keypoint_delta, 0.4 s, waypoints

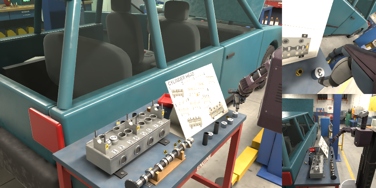R 548 699 1381, 0 100 0, 17 0 99, 42, tips 13 12 105, 20 67 105, 5 67 106, -9 34 55, -18 33 49. Base. Camera 1559, 1 41 91, 100 -2 0

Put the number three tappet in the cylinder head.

R501534498498500499498500499t500499500i500500500m500501500r500500500l500500500 B500500500
